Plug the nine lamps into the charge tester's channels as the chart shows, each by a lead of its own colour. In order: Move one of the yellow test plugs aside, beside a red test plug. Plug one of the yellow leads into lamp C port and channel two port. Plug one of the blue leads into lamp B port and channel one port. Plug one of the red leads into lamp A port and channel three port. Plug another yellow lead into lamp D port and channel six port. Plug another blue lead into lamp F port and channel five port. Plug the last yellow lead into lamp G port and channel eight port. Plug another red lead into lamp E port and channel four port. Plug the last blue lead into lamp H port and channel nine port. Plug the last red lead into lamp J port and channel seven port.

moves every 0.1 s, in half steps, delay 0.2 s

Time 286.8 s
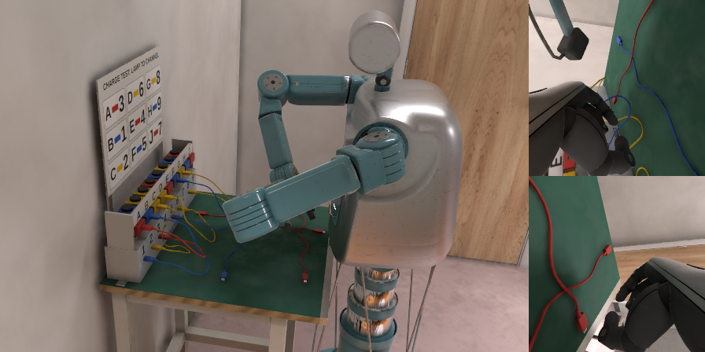C526 R544703598557582495509500600010t518529607i517565608m507544574e507614625 L481697567436577498503500400010t517471607i518435608m506456574e493635477

R505508495500506500500e500498488
R514522487500514500500e499494472
R515532483500520500500e499498464
R514532485500518500500e499504474
R508524490500512500500e501508482
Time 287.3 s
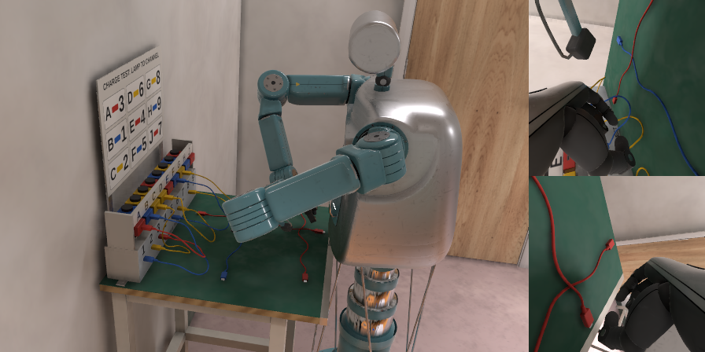C526 R546707596557582490517500598010t518529607i517565608m507544574e507613621 L481697567436577498503500400010t517471607i518435608m506456574e493635477

R505512495
hold
hold
hold
R500510500
R500520500
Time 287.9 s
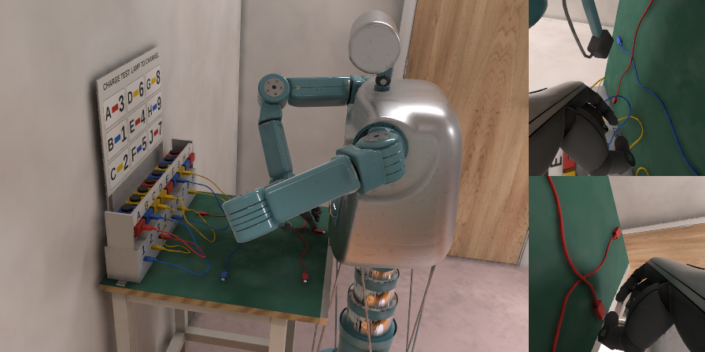C526 R547710594556582487522500597010t518529607i517565608m507544574e507614618 L481697567436577498503500400010t517471607i518435608m506456574e493635477

R500528502
R498528502e502530500
R500524500e501524506
R500518500e501518506
hold
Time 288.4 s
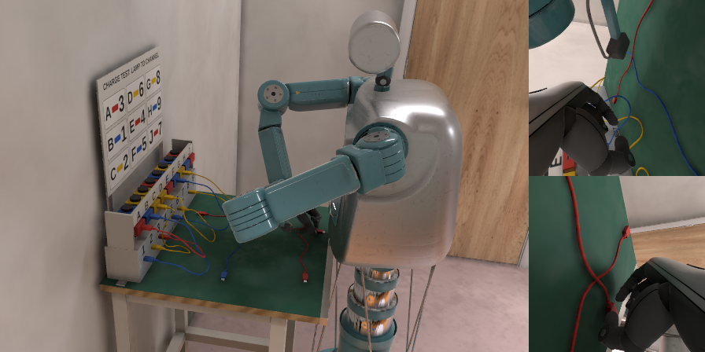C526 R547716594556582487522500597010t518529607i517565608m507544574e507620618 L481697567436577498503500400010t517471607i518435608m506456574e493635477

R498506500500500502500
Rt500505500i501495500
hold
hold
Ri500495500
